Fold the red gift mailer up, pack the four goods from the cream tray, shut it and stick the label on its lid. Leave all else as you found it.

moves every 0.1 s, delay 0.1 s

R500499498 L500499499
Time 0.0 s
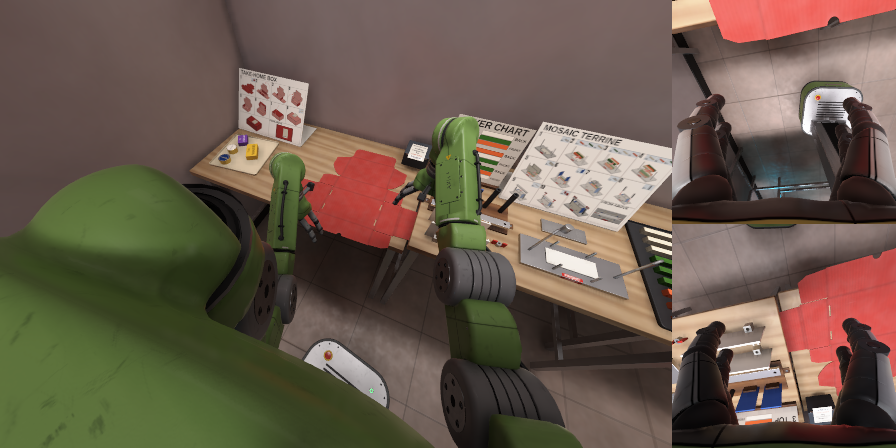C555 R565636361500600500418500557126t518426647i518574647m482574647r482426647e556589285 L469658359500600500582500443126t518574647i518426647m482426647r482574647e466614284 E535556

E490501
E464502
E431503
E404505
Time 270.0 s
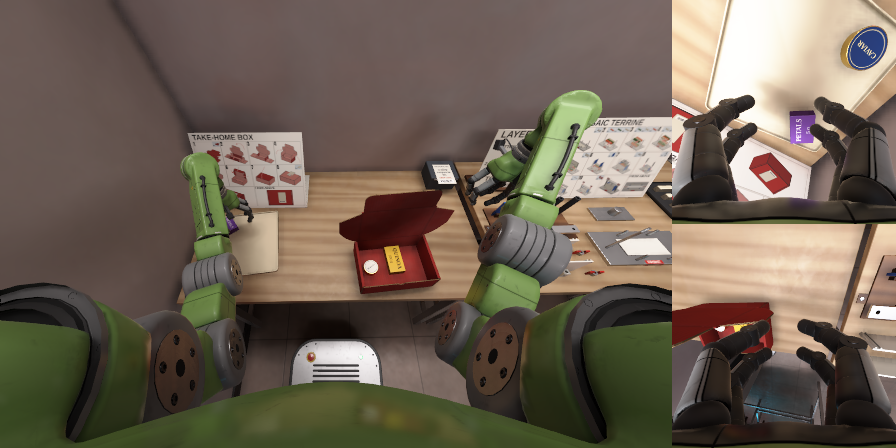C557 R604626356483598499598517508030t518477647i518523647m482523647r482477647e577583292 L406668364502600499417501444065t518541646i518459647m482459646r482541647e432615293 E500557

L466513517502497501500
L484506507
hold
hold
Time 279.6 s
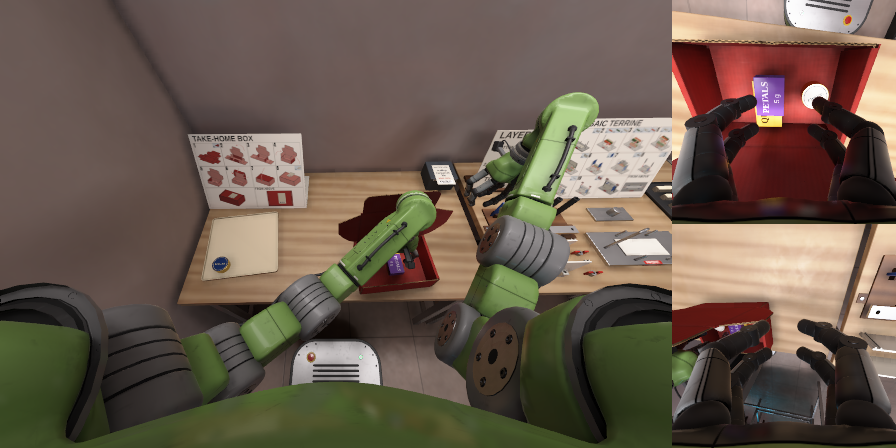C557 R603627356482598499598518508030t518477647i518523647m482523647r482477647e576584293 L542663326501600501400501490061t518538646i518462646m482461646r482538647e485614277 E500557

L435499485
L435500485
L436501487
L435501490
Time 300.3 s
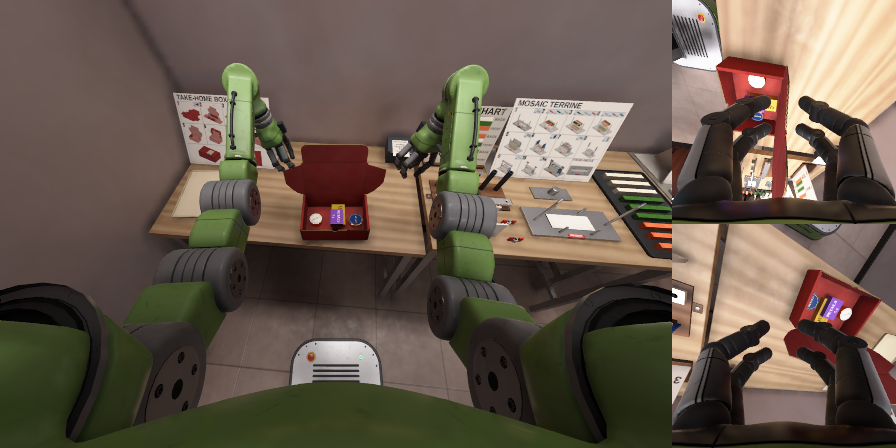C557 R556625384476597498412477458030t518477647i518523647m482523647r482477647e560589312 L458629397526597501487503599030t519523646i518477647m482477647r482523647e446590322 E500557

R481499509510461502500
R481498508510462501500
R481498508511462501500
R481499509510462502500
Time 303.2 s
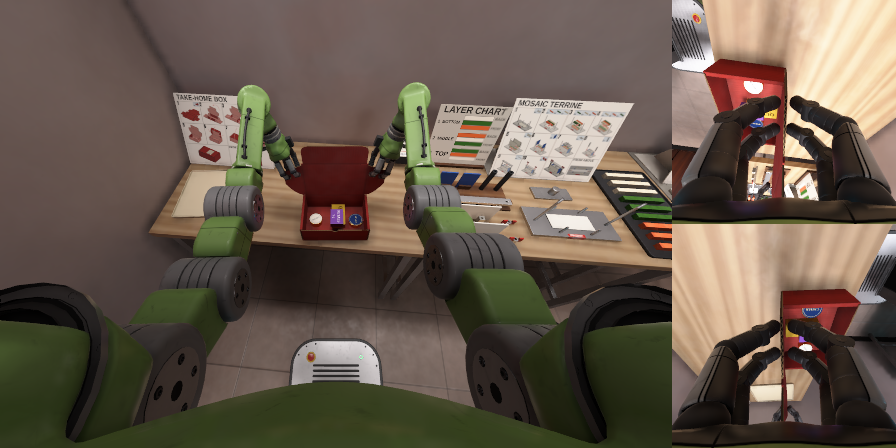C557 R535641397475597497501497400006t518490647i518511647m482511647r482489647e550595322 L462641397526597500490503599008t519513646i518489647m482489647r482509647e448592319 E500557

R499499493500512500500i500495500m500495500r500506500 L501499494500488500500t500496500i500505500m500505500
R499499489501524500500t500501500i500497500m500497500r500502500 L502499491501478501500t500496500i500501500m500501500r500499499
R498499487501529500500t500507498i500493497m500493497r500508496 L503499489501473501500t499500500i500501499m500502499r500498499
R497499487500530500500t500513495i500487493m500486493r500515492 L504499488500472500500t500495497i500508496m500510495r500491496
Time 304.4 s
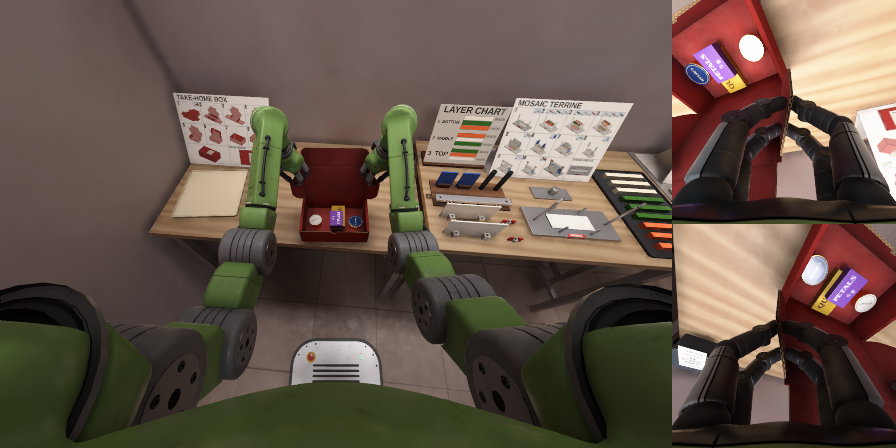C557 R530641389490597523408500460000t518490646i518504645m482507646r482493646e543617307 L466641389509597523407500537000t519510646i518497645m482492647r482506647e454606302 E500557

R488498497501531501500 L511499497501472500500
R488500495502529500500 L510500496503473499500
R491503487510521501500e493502497 L508504488510480498500e506524477
R493507478519513502500 L506508478518488498500
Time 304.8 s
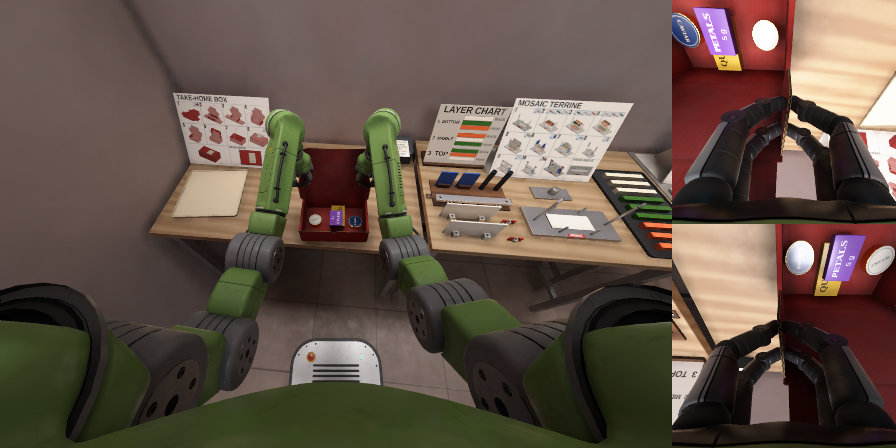C557 R527641387501596528400500503000t518491646i518504645m482506646r482492646e538618304 L469642388499596528400500497000t519510646i518496645m482493647r482506647e458606299 E500557

R496512472524506501500 L504512472523495499500
R498514472524501500500 L503515472524499500500m500519490r500479489
R498517476524499500500e510540437 L502517476523500500500e495522465
R499519479524499500500 L502519479523501500500
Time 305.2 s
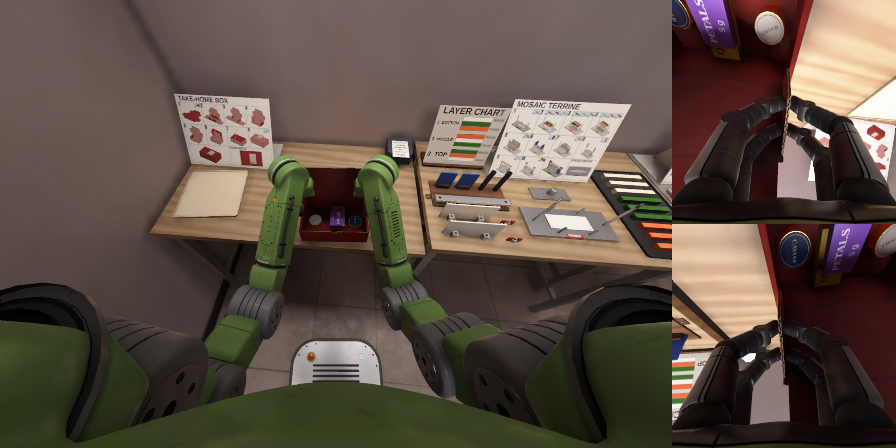C557 R526646377503579561401496511000t518491646i518504645m482506646r482492646e541638276 L470647378497580560401504490000t519510646i518496645m482493646r482507647e456627271 E500557

R499522480523499500500 L501522480525502500500
R500522482524498498500 L501522481524503501500
R501523484523497497500 L500523484523503503500
R501524486522496497500 L500523486522503504500
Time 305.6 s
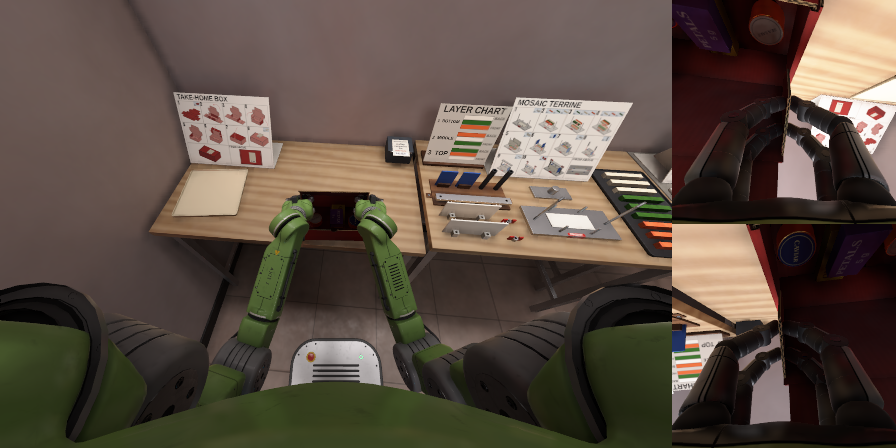C557 R526652371503557582400494508000t518491646i518504645m482506646r482492646e546644255 L470653371498558582400506493000t519509646i518496645m482493647r482506647e451634251 E500557

R501523489521497497500 L500523488521503503500
R501522491520498497500 L500522490520502502500
R501520493517498497500 L500519493516502503500
R500517495513497498500 L501516495512502503500
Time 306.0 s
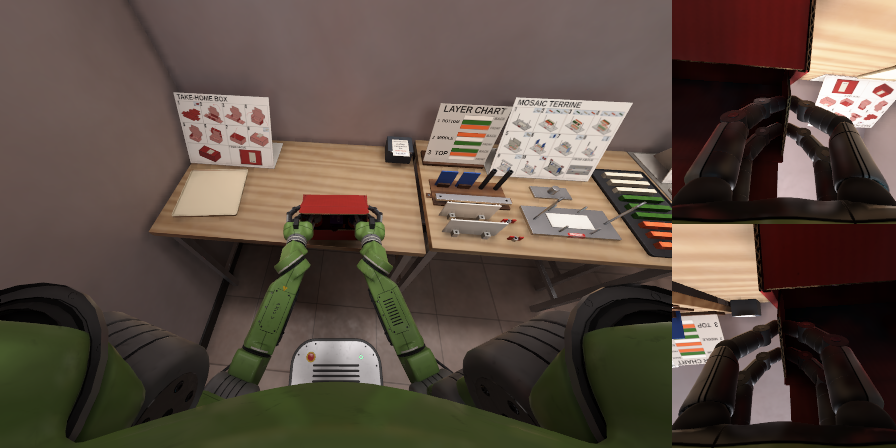C557 R527661366502531595400497503000t518491646i518504645m482507646r482493646e553644236 L470661367499531595400503497000t519509646i518496645m482493647r482506647e446638236 E500557

R499510497507498499500 L501509497507502501500
L501504498
hold
L501500500501500501500
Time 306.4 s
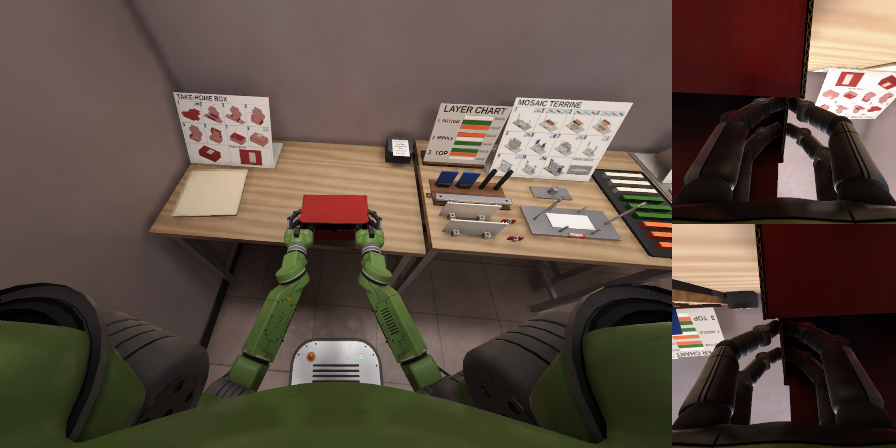C557 R527664365501523597400498501000t518491646i518505645m482506646r482493646e554644233 L470664366500523597400503500000t519509646i518495645m482493646r482506647e445640233 E500557

hold
R499501500
Rt500510496i500489495m500486493r500514494 Lt500490495i500513493m500514493r500484492
Rt500503499i500496499m500495498r500505498 Lt500497499i500505498m500505498r500494498
Rt500499500i500501500m500501500r500499500 Lt500501500i500499500m500499500r500501500
Rt500499500i500501500m500501500r500499500 Lt500501500i500499500m500499500r500501500
Rt500498500i500502500m500502500r500499500 Lt500501500i500498500m500498500r500501500
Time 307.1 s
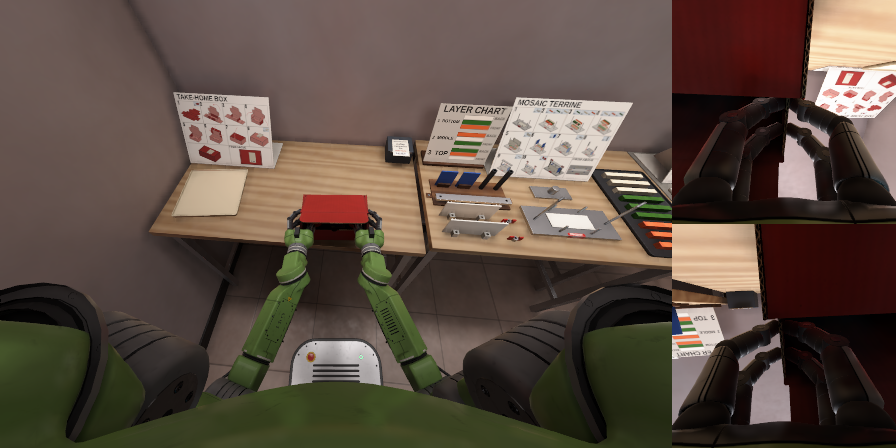C557 R527664365501523597400498501000t518489646i518506645m482507646r482491646e554644233 L470664366500522598400502500000t519510647i518494646m482492647r482508647e445640233 E500557

Ri500502500m500502500r500498500 Lt500502500i500498500m500498500r500501500
Rt500495499i500507500m500507500r500494499 Lt500505499i500493500m500493499r500506499
Rt500490499i500512500m500512500r500488499 Lt500510500i500489501m500490500r500512499
Rt500491500i500512501r500490500 Lt500507500r500511499
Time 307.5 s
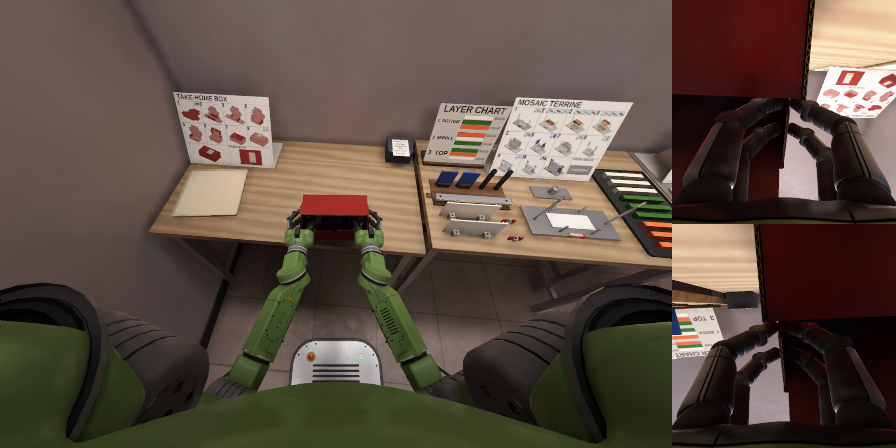C557 R526664365501523597400498501008t518486646i518510645m482511646r482487646e554644233 L470664366500522597400502500008t519514646i518490646m482488646r482512647e445640233 E500557

Rt500495501 Lt500503501i500493501r500506500
Rr500498501 Lr500501500
Ri500502500 Lt500499500
R500499497i500502500 L500499497
R500497489 L500497488
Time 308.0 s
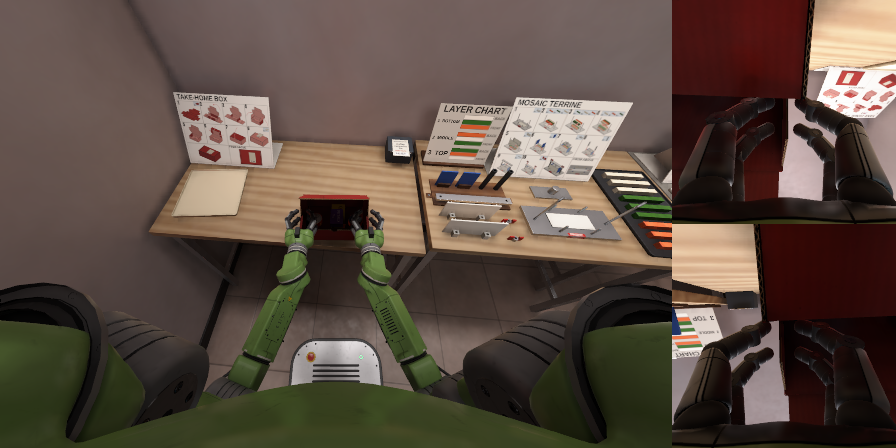C557 R526664366501523597400498501025t518479647i518520646m482520646r482479647e554644233 L470664366500522597400502500021t519519647i518482647m482481647r482520647e445640233 E500557

R500493480500499499500i500501501 L499494480499500498500
R502485473499497494500 L493491482496497488500
R503475470498495488500 L485488490493494477500
R505464472496492480500 L479487501490492469500
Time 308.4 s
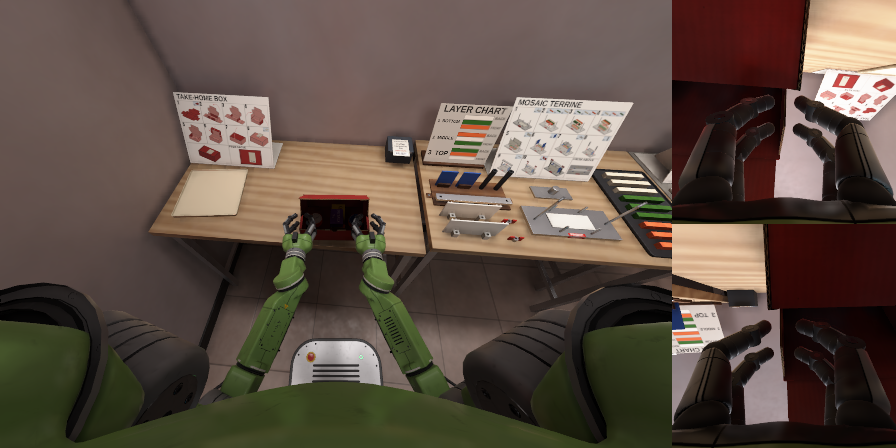C557 R527661358499524597400502499027t518479647i518521647m482520646r482479647e558642226 L469662360500525597400509498021t519519647i518481647m482481647r482519647e443638227 E500557

R505456476494489473500 L477487509489491465500
R498458482494487470500 L477488512488491463500
R488464489494486470500e501497508 L478488512488491462500
R479470497493486470500e496501525 L480488512488490463500e509501523
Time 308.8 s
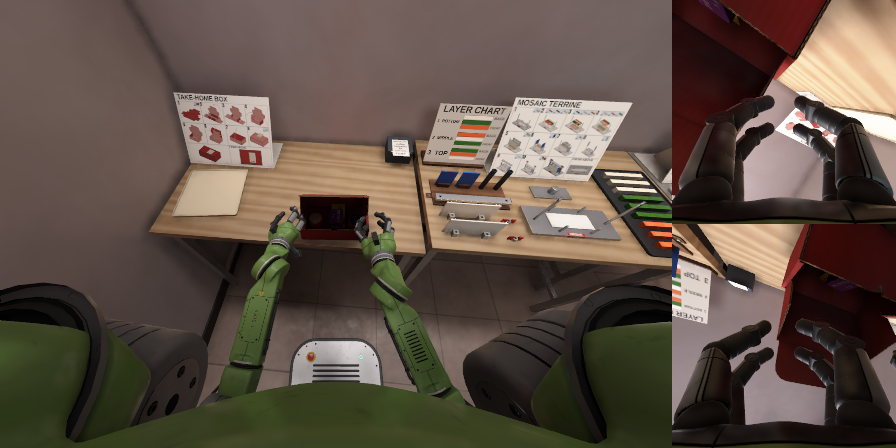C557 R527644348495532595409537483026t518479647i518521647m482520646r482479647e561639219 L459657363504540592419555480021t519519647i518481647m482481647r482519647e448635229 E500557

R472475503493487470500 L482489513487488464500
R468478506494487470500 L485492514485487465500
R467478507494487470500 L488493514484485466500
R467478507493487471500 L491493514483483467500
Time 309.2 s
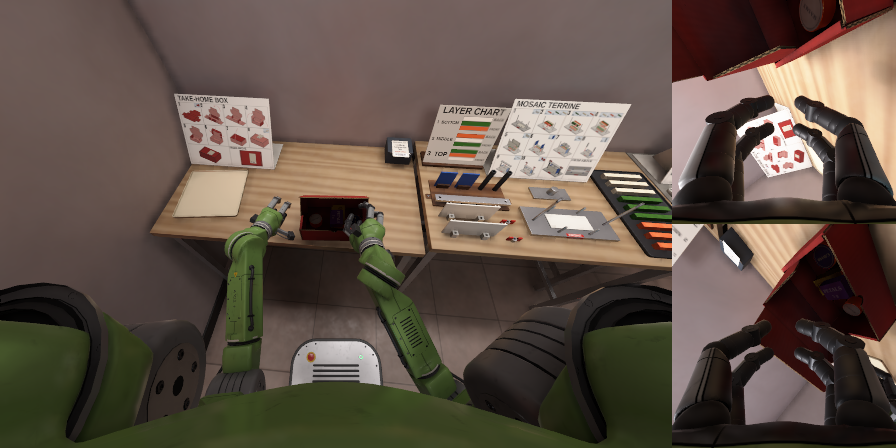C557 R516634347494544590439569462026t518479647i518521647m482520646r482479647e557642233 L451655368514552584464582456021t519519647i518481647m482481647r482519647e451636240 E500557

R466478506493487471500 L493495514483482468500
R461479508493487472500 L494496514482482469500
R456482510494489475500 L496496515481481470500
R451488513496493484500 L498497517481480471500
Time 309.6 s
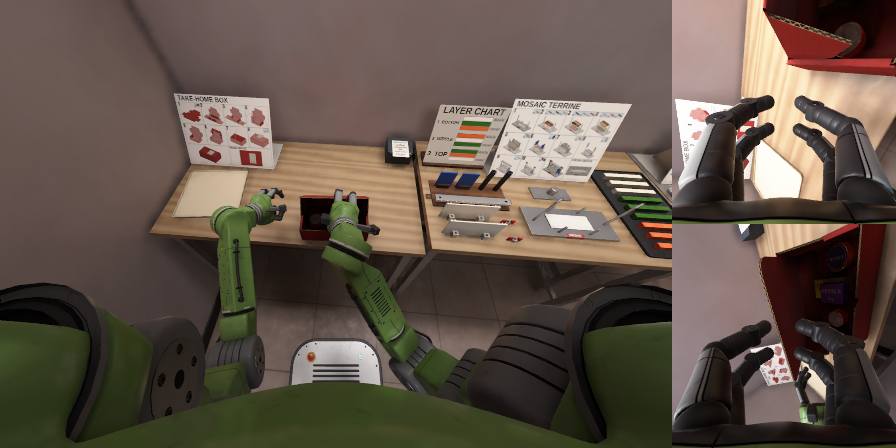C557 R501626351498554584483583446026t518479647i518521647m482520646r482479647e541641255 L448653374522564574518572433021t519519647i518481647m482481647r482519647e448633255 E500557

R452494514498497493500 L500498518481479471500
R470498509 L502499521480478472500
R491499502 L505500524479477475500
L510501528478476478500
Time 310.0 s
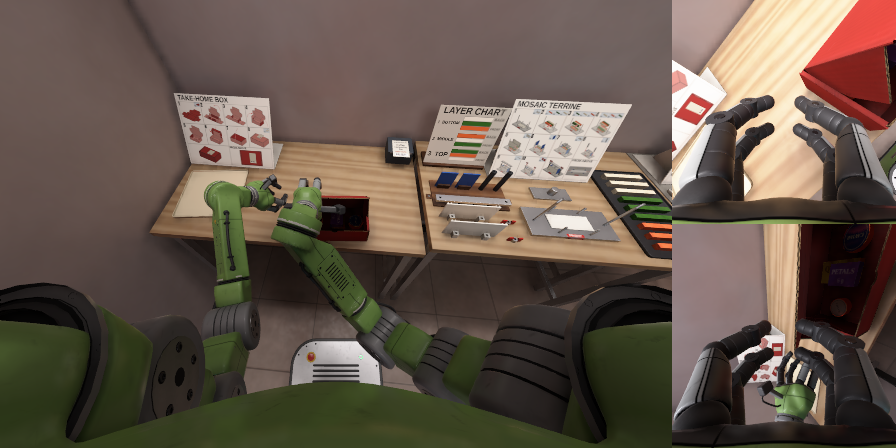C557 R483622356502558582500582442026t518479647i518521647m482520646r482479647e526636266 L448653382531572562564532430021t519519647i518481647m482481647r482519647e446626270 E500557

L513502531477475479500
L514503532476474479500
L513505532476474480500
L517509533477475481500
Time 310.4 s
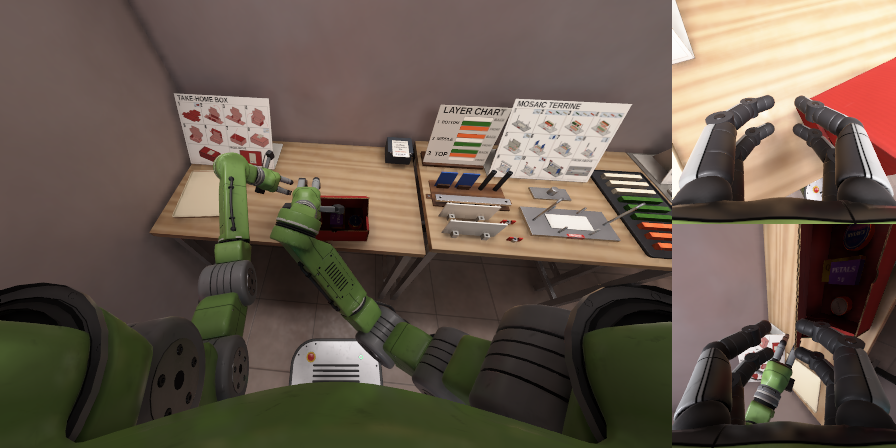C557 R482622356502558582499582442026t518479647i518521647m482520646r482479647e526636266 L452655396536581547589485457021t519519647i518481647m482481647r482519647e443615291 E500557

L523514531479477482500
L529519522486484488500
L533523512494492495500
L532525504498497498500
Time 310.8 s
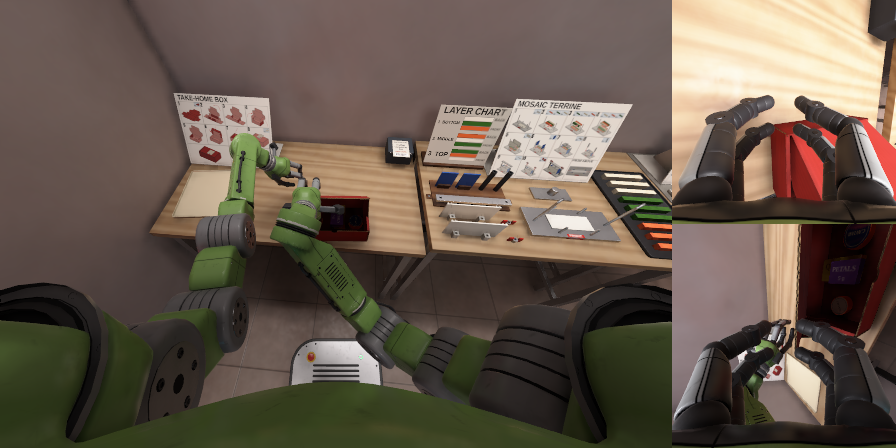C557 R482623355502558582499582442026t518479647i518521647m482520646r482479647e526636265 L463661408544583533589455495021t519519647i518481647m482481647r482519647e444601310 E500557

L527523500
L519520495
L511517492
L508514492
